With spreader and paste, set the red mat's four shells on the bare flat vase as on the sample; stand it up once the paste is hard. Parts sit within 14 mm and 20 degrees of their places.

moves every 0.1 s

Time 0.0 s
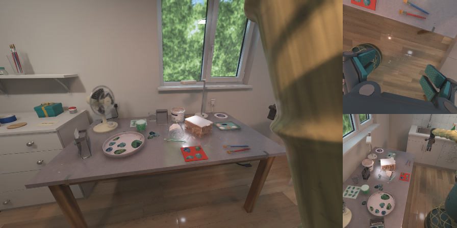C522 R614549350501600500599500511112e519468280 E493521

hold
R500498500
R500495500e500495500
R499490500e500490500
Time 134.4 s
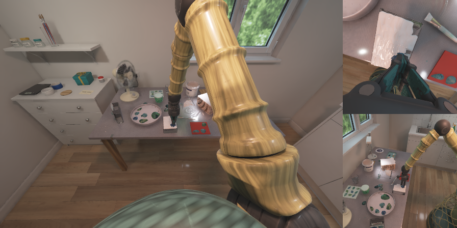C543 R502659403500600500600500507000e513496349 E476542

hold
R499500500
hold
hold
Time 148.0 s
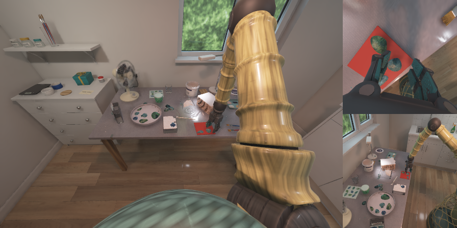C543 R578673397501600500559499419056e555504358 E476542

R491500500500450499500
R491499500499452499500
R492499500500456499500
R494500500500463500500
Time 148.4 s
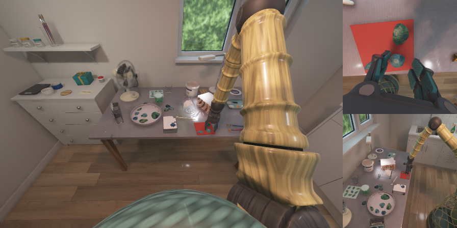C543 R575673397503600500597498475056e561503357 E476542

R495501500500471500500
R496503500500479500500
R497506500500486500500
R499509499
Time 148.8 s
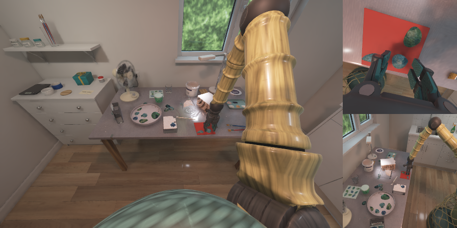C543 R573675397502600500600498503056e564504357 E476542

R501511499500499500500
R507508500
R513502501
R518499500
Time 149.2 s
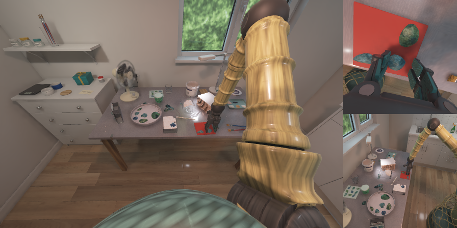C543 R577678397502600500600498504056e567507358 E476542

R520499500
R521500501
R521500501500500499500
R518500500
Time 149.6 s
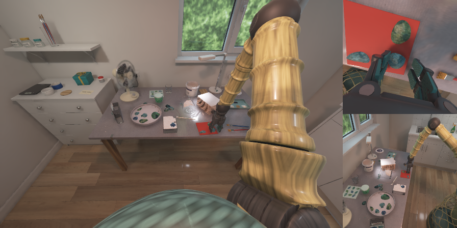C543 R586677397502600500600498504056e574507357 E476542

R514498500
R508491500500501500500
R501484500500503500500
R499487499500512500500
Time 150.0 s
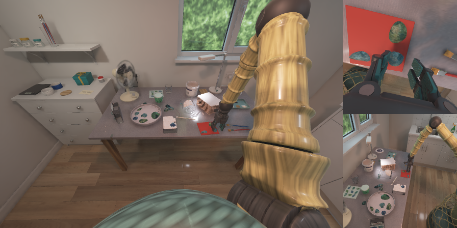C543 R588673397502600500600498499056e576505354 E476542

R500495499500523500500
R502499500500533500500
R504500501500541500500
R504500500500548501500
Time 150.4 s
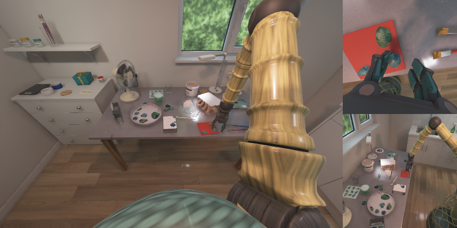C543 R590673397502600499586498449056e571504356 E476542

R504499499501552501500
R504499499501550500500
R504499500500544501500
R503499500500537501500
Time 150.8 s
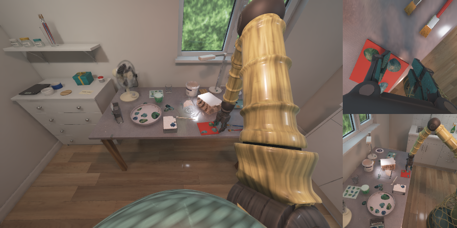C543 R592673397500600500531500405056e563506358 E476542

R502500500500529500500
R502500500500521500500
R501499500500513500500
R500499499500506500500
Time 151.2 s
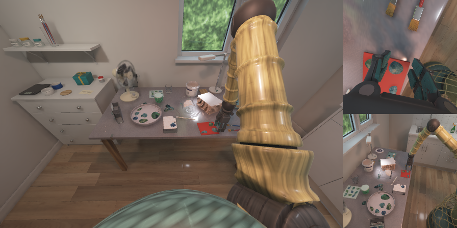C543 R592673397500600500504500400056e559507360 E476542

hold
hold
hold
R503500499500504500460
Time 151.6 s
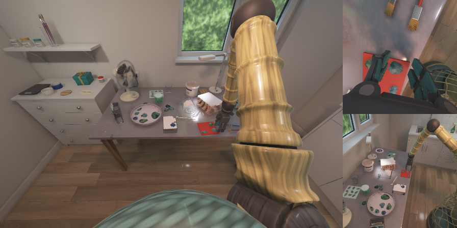C543 R592673397500600499503499400055e558507360 E476542

R506500498500509500460
R509501496500514500463
R511501495500516500500
R511503495500515500500
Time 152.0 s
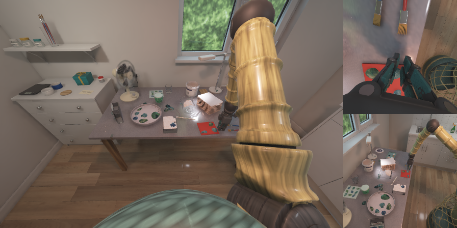C543 R597673396500600500482500402013e559508360 E476542

R508505496500512500500
R504508497
R500510499
R490506502
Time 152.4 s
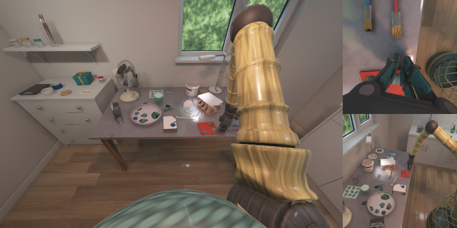C543 R598677395500600499474499403013e560511362 E476542

R480501505
R473499507
R470499507
R469499507
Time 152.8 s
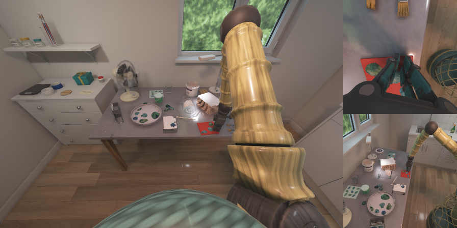C543 R586677398500600499475500403013e552511363 E476542

R468500507
R468500507
R468499508
R469499508
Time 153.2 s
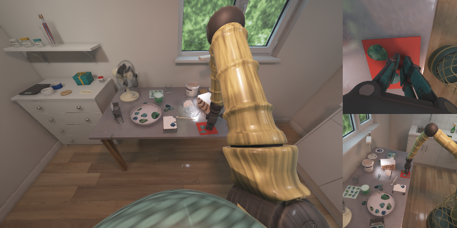C543 R573677402500600499475500403013e540511364 E476542

R469499507
R473499506
R479499505
R488500502
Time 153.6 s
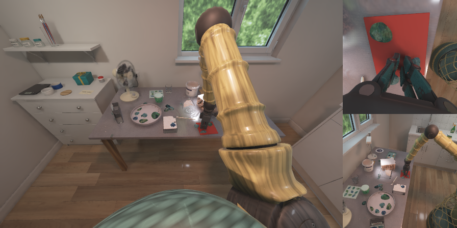C543 R564677404500600499475500403013e531512363 E476542

R496500501
hold
hold
hold
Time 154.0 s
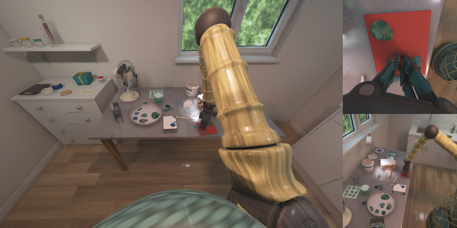C543 R562677404500600499475499403013e530512363 E476542

hold
hold
hold
hold
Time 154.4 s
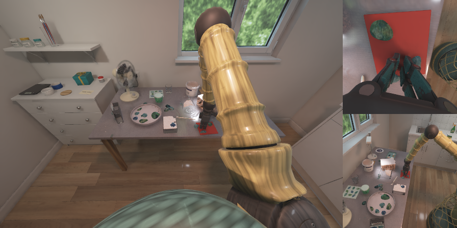C543 R562677404500600499475499403013e530512363 E476542

R500492500500501500513
R498485501500499500500
R487486504501493500500
R475492506501486500500
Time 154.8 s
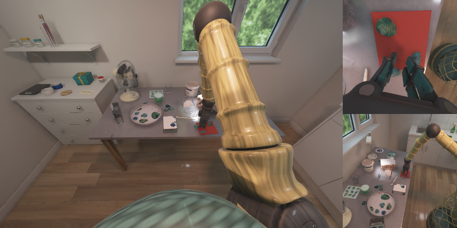C543 R559673406500600500481500402026e528509362 E476542

R467498508500482500500
R466500508500481500500
R473501506500484500500
R482500503500489500500
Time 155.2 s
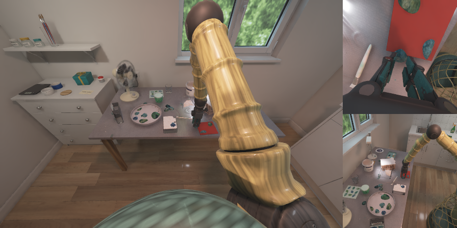C543 R548673409500600500504500400026e522509360 E476542

R491500502500495500500
hold
hold
hold
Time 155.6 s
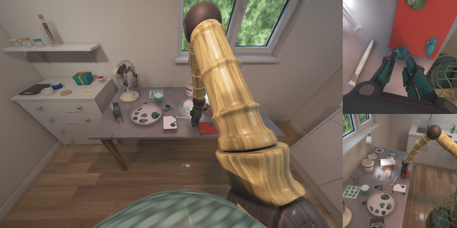C543 R545673409500600500509500400026e520509360 E476542

R500499499
hold
hold
R500503500500500500528
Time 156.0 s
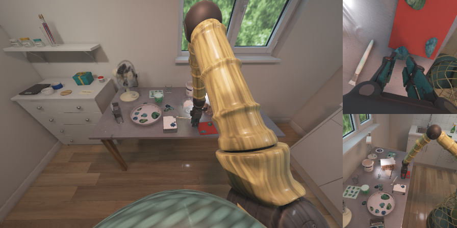C543 R545673409500600500509500400026e521509360 E476542

R500506500
R500510500
R500513500
R500513499
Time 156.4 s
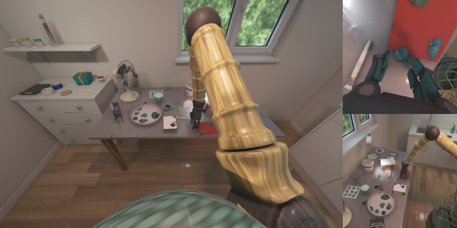C543 R545678409500600500509500400054e522512362 E476542

R499511499
R499506500
hold
hold
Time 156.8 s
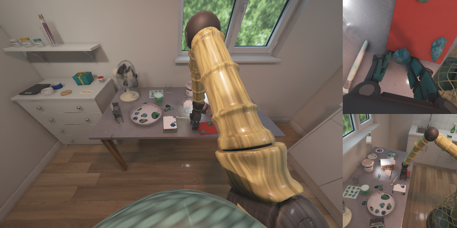C543 R545680409500600500509500400054e522514364 E476542

hold
R500500499500500500480
hold
R500500500
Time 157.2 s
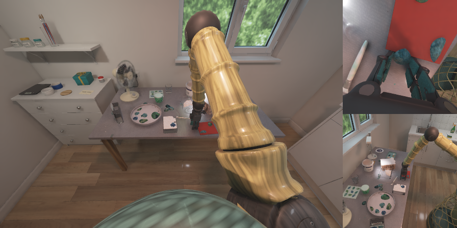C543 R545680409500600500509500400042e522514364 E476542

hold
hold
hold
R500495500
